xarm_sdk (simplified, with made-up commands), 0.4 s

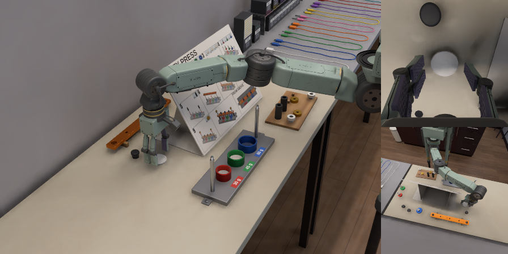R 748 440 892, 0 0 -100, 0 -100 0, 66. Base. Camera 51 1339 1756, 44 -70 -56, -86 -51 -4
arm.set_servo_cartesian([747.6, 440.3, 892.2, 179.9, -0.1, 0.0])
arm.set_gripper_position(467)
base.move(0.0, 0.0, 0.0)

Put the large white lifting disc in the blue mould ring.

arm.set_servo_cartesian([747.8, 440.0, 881.5, 179.9, -0.1, 0.0])
arm.set_gripper_position(396)
base.move(-0.1, 0.1, 0.0)
